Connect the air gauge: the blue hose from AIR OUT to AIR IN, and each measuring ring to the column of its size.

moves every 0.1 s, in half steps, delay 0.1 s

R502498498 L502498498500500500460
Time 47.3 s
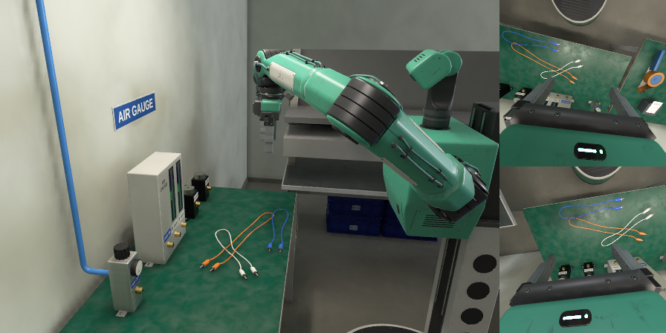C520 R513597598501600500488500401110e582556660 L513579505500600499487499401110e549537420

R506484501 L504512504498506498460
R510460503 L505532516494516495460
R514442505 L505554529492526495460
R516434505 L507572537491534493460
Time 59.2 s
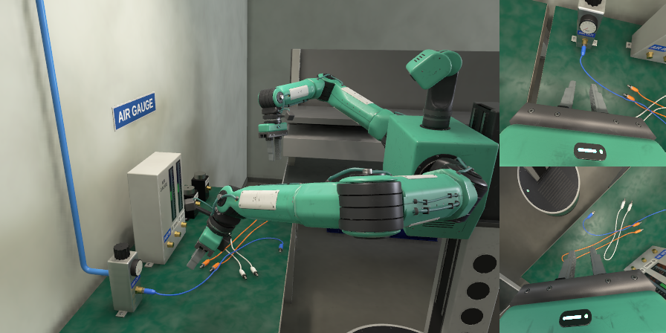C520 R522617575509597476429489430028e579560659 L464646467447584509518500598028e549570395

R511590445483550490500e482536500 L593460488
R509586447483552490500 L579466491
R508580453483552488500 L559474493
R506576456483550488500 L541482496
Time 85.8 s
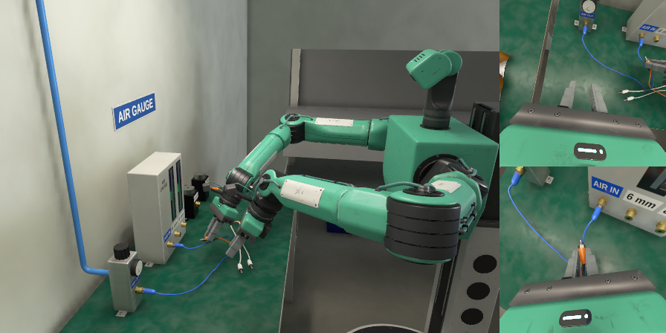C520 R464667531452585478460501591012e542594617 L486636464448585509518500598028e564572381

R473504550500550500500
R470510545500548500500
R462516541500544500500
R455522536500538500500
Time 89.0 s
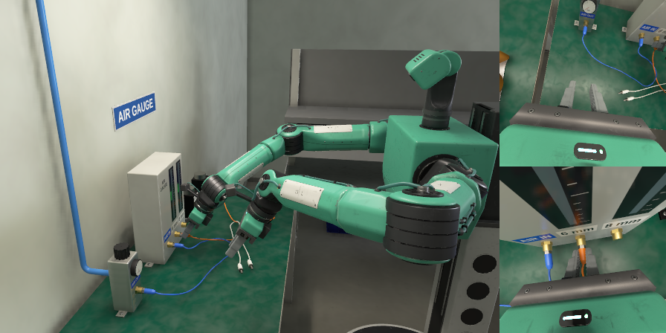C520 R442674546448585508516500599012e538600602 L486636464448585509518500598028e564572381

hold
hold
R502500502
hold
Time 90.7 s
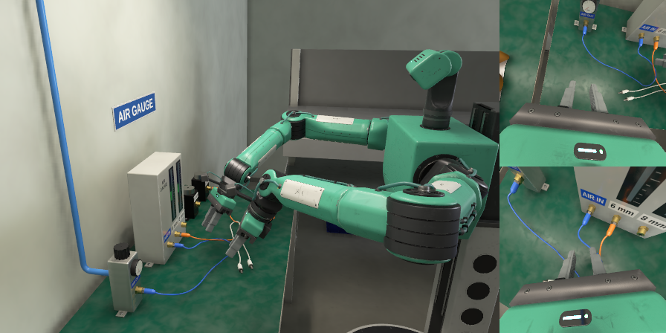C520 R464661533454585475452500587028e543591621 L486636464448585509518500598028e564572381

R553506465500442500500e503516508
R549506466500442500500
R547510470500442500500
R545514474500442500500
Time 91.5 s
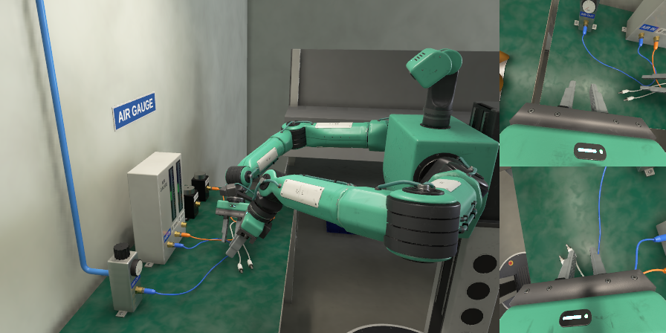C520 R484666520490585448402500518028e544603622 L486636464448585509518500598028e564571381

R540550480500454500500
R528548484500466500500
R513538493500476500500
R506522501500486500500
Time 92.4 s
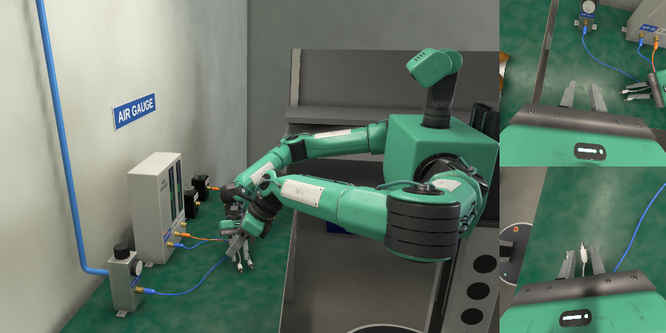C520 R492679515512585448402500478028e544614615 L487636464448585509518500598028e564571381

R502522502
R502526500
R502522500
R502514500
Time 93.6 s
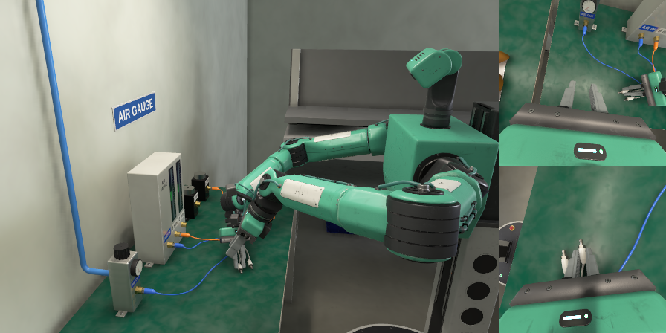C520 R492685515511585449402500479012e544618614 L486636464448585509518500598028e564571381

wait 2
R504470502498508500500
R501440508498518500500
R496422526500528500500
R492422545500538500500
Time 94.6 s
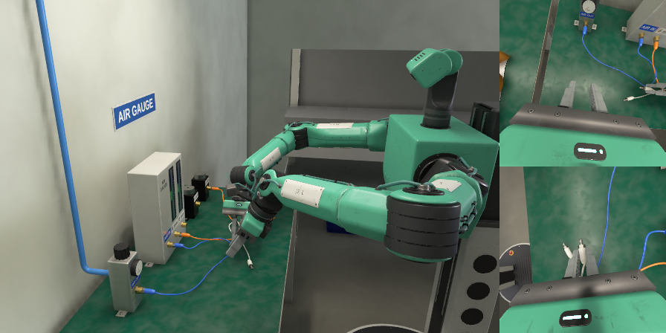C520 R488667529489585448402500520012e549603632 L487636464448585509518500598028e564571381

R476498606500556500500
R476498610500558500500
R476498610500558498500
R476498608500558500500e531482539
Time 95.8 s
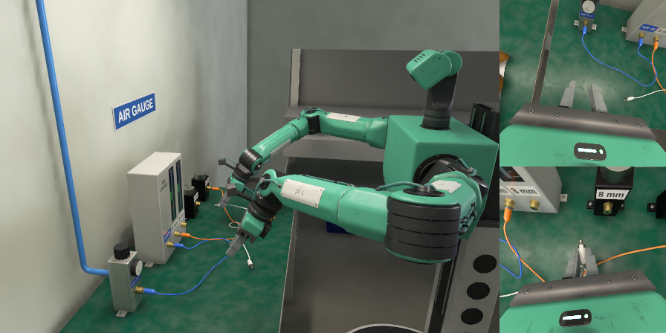C520 R470668596447585497495501600012e568596657 L487636464448585509518500598028e564572381

R456524542500526500500
R464522525500518500500e474512472
R479510510e482506480
Re495502493
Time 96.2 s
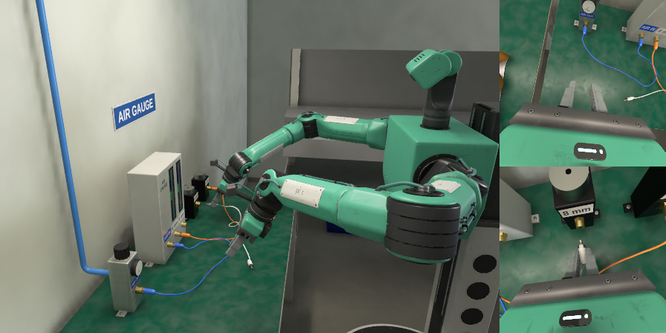C520 R460673606448585508516500599012e563599652 L486636464448585509518500598028e564572381

hold
hold
hold
hold
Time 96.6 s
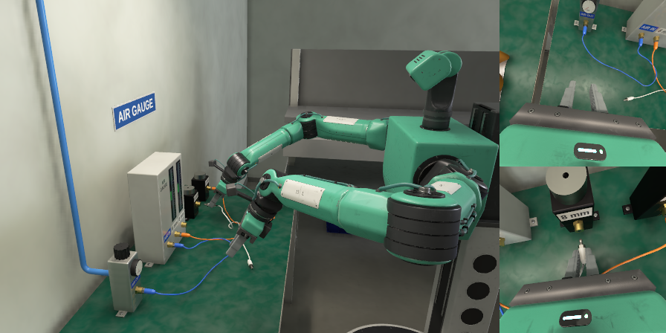C520 R460674607448585509517500599012e563599652 L487636464448585509518500598028e564572381

hold
hold
hold
hold
R492498503500500502500
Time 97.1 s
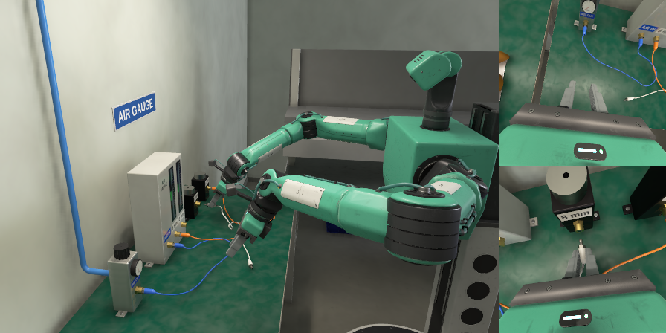C520 R459674607448585509517500599012e563599652 L487636464448585509518500598028e564572381

R482498504500500504500
R480498504
R480498504
R477498506
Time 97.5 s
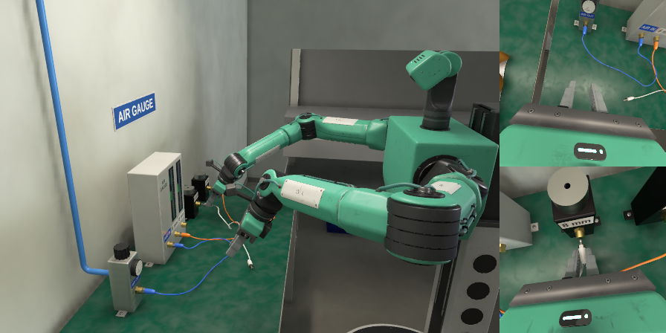C520 R455674607447584509517500599012e561599650 L486636464448585509518500598028e564572381

R475498506
R471498505
R467498507
R473496506
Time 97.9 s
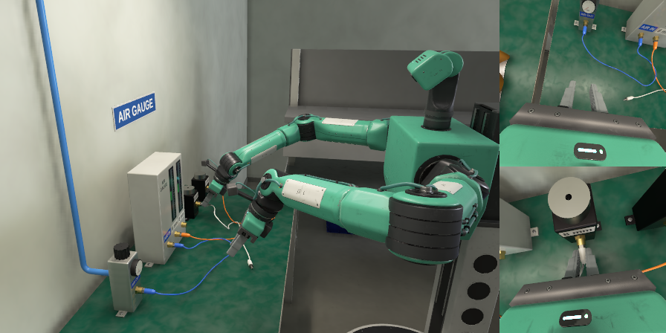C520 R452674608449586509517500599012e559600647 L487636464448585509518500598028e564572381

R473496508
hold
hold
R486496505
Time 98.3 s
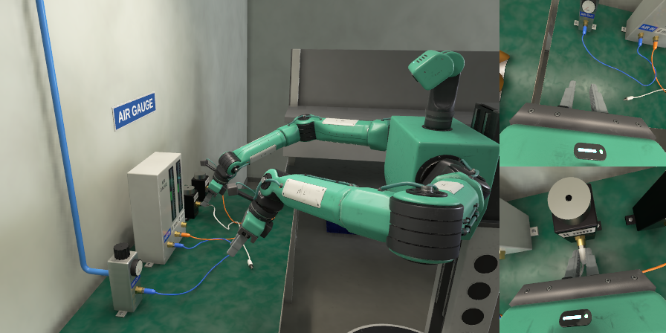C520 R452674608450586508516500599012e558601646 L487636464448585509518500598028e564572381

R496496502
R502496500
R506496499
hold
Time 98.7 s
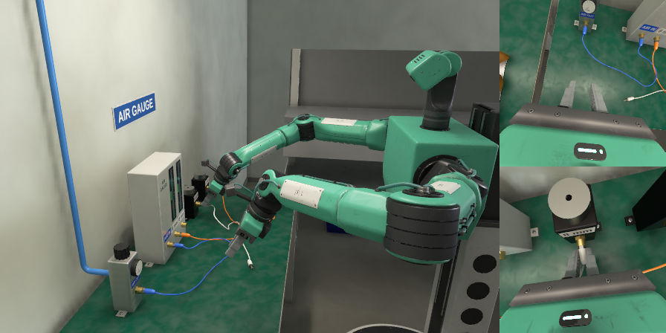C520 R452674608448585509517500599012e559600648 L486636464448585509518500598028e564572381

hold
R504496498500500502516
hold
R506496501500500500500
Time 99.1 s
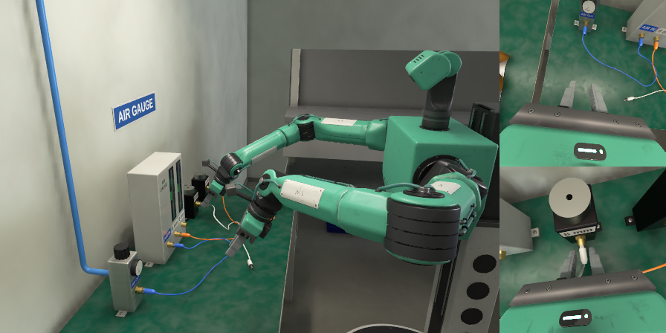C520 R452674608447584509517500599028e560600648 L486636464448585509518500598028e564572381

hold
hold
hold
R514474497500498500500e502482504
R529448493500494500500
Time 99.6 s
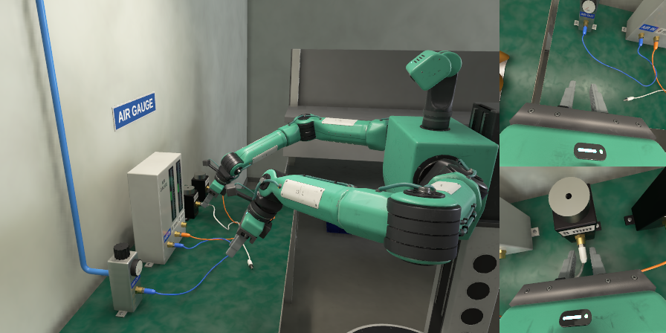C520 R453674608447584509517500599028e560600649 L486636464448585509518500598028e564572381

R540434478500486500500
R548440458500476500500
R546458436500462500500
R544484420500450500500
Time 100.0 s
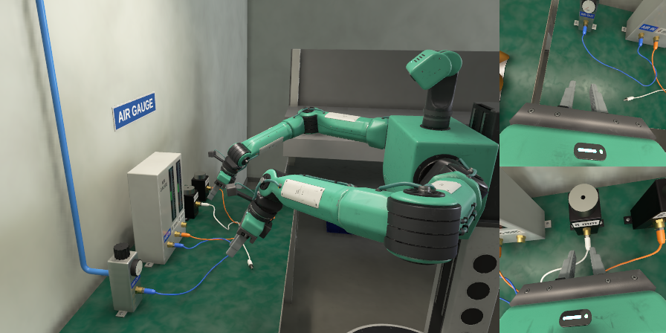C520 R461661603446584503506500600028e565593654 L487636464448585509518500598028e564572381

R540498409500444500500e498498498 Le496498504
R541504405500444500500
R543504402500444500500
R545506402500444498500
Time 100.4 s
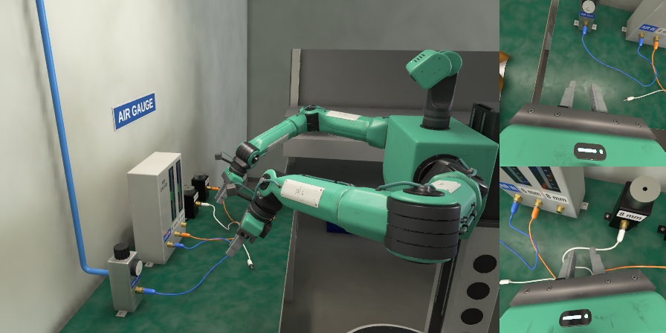C520 R469660584449584482467500594028e565592655 L486636464448585509518500598028e564572381

R545504402500444500500
R545504404500444500500
R545506408500442500500e473510469
R544508412500442500500 Le496498504
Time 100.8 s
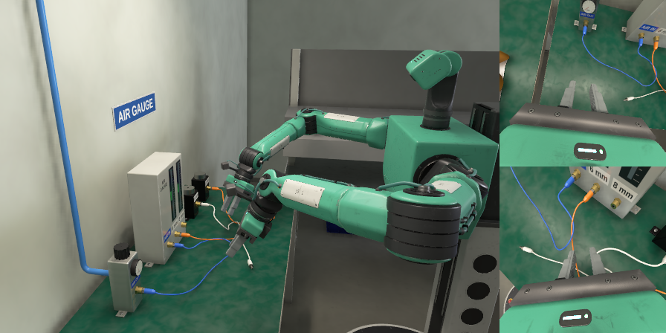C520 R479661562461584463431499572028e562595651 L487636464448585509518500598028e564572381

R542508417500444500500
R541508425500444500500
R538512433500444500500
R536512437500444500500
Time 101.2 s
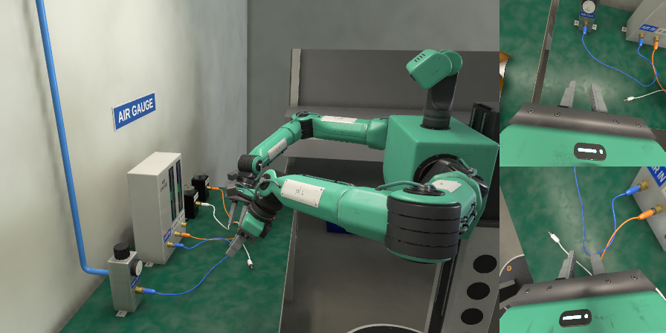C520 R488664544480585450407499536028e556598643 L487636464448585509518500598028e564571381

R534516441500444500500
R533520443500448500500
R534532441500462500500
R530542440500474500500
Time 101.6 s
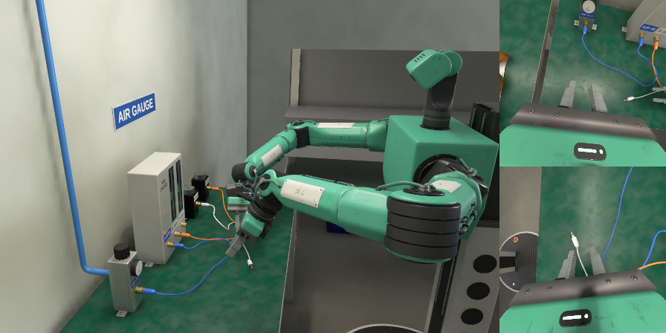C520 R495667530502584447400500495028e550605633 L486636464448585509518500598028e564571381

R522546458500480500500
R512540479500486500500
R505524494500492502500
hold
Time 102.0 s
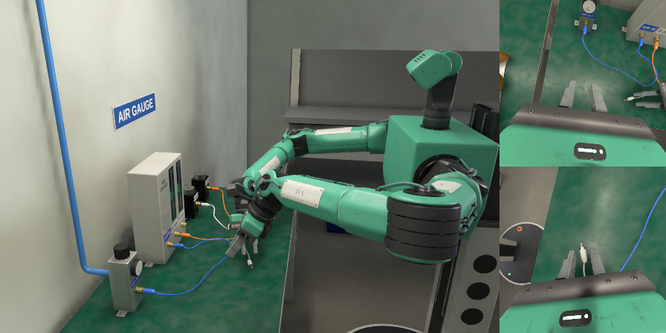C520 R500677520511584448402500479028e547612624 L486636464448585509518500598028e564571381

R502498502
hold
R502500502
R504512504502500498500
R505526507
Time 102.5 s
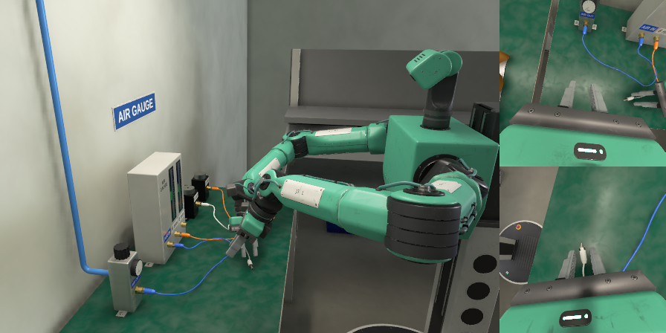C520 R500678520511585448402499478028e547612624 L487636464448585509518500598028e564571381

R504528504
R502524502
R502516500
R502508500
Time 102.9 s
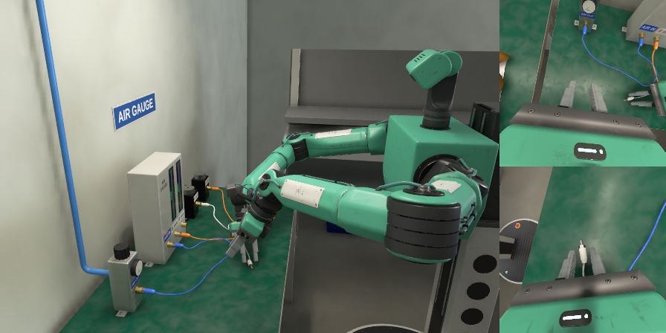C520 R500684521512585449402500478028e547615623 L486636464448585509518500598028e564571381

R502502502
hold
R502498502500500500472
hold
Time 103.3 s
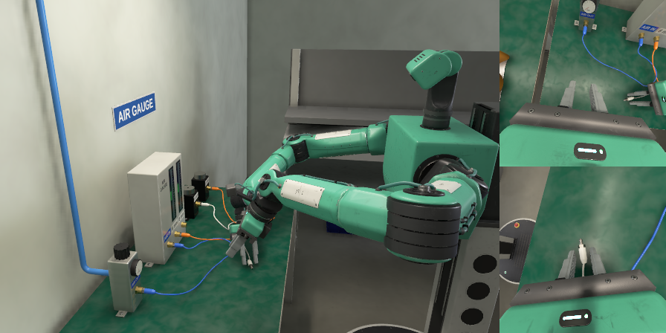C520 R500686521512585449402500478028e547616623 L486636464448585509518500598028e564571381

hold
hold
hold
hold
R502470500500510500500
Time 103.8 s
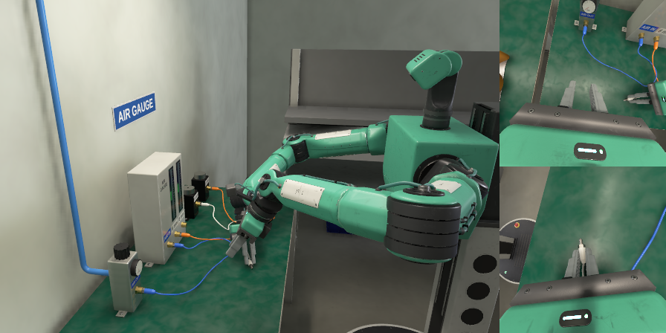C520 R500686521512585449402501478012e547616623 L486636464448585509518500598028e564571381

R498442504500522500500
R489428515500536502500
R480428524498544500500
R473444532498550500500
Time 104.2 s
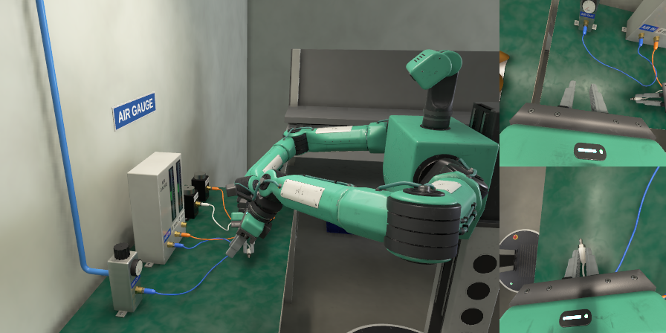C520 R498674523501585448400500498012e548609627 L487636464448585509518500598028e564571381

R469468533500554500500e508454525
R465482535500556500500
R460486541500554500500
R457492548500556500500
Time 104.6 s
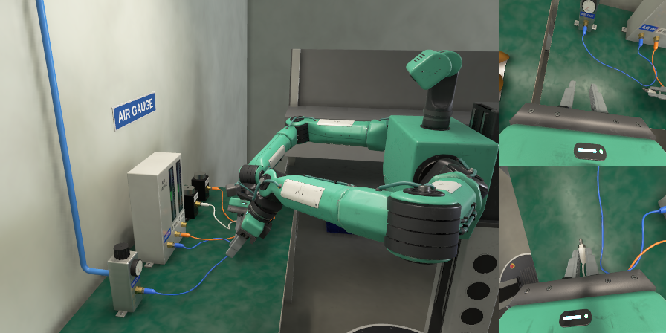C520 R490667530480585451408500538012e550599634 L486636464448585509518500598028e564572381

R455496550500556502500
R455498552500556500500
R455498552500556500500
R457500550500554500500
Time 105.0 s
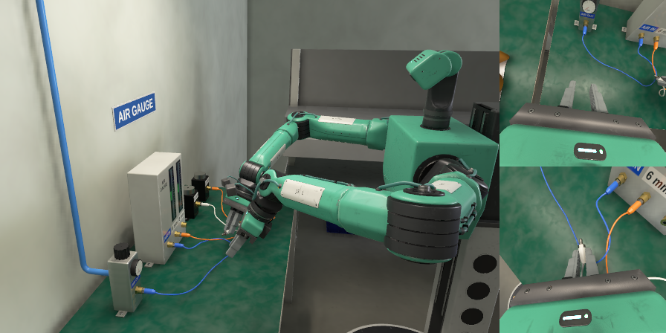C520 R480667541462585464431500573012e551595636 L486636464448585509518500598028e564572381

R458500546500554500500
R458502544500556500500
R462504543502556502500e488500479
R464504541502556502500e485500470
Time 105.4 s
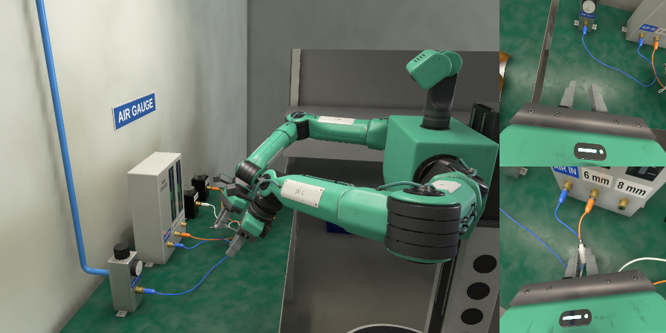C520 R470668551451585482467500594012e550595635 L486636464448585509518500598028e564572381

R462504537500554500500e481508464
R450512540500546500500e480516460
R438522543500538502500e482522460
R445524533500528502500
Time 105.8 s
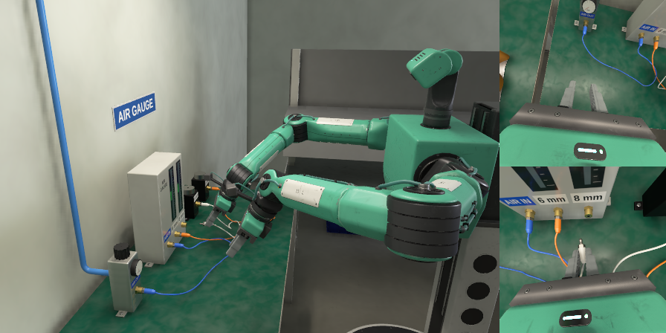C520 R460670559448585502504499600012e547596628 L487637464448585509518500598028e564571381

R460516518500520500500
R481508506500512500500
R496500504
hold
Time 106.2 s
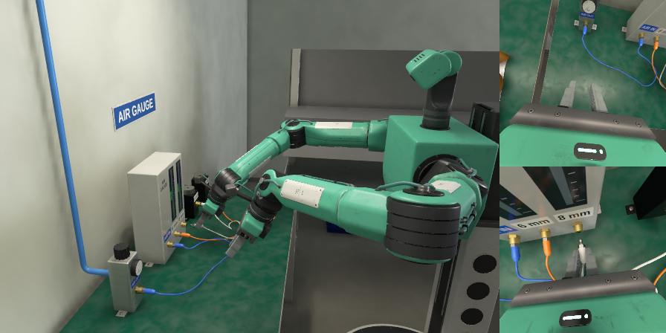C520 R452674563449585510517499599012e544600622 L486636464448585509518500598028e564571381

hold
R494498501500498502500
R486498501500498504500
R482500500
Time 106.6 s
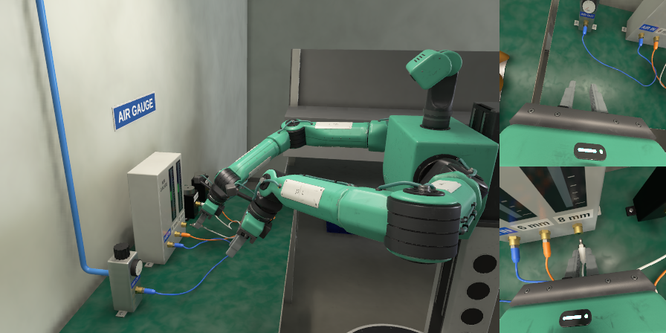C520 R451674563448585509516500599012e544600622 L487636464448585509518500598028e564571381

R480500504
R477498506
R475496506
R469498507
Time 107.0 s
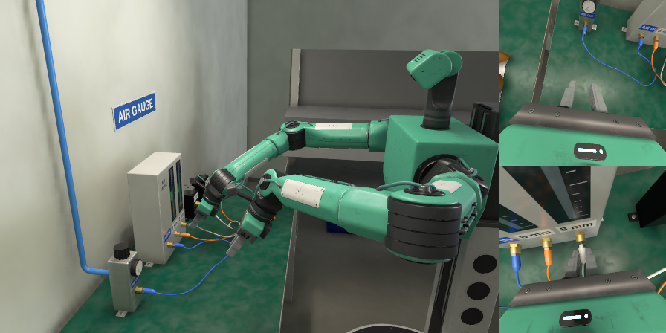C520 R446674563448585509516500599012e543601619 L487636464448585509518500598028e564571381

R465498509
R469498507
R473498508
hold
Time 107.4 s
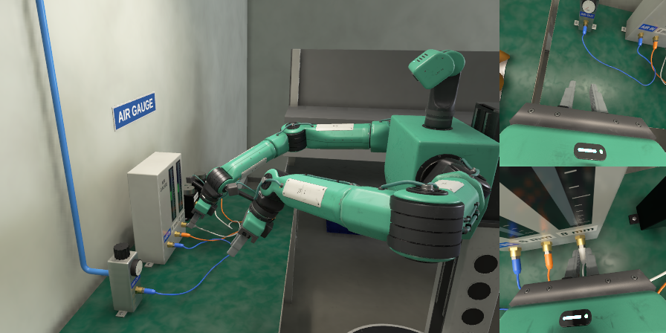C520 R445674564450586509516499599012e542602616 L487636464448585509518500598028e564571381

hold
R486498505
R496498504
R502498502
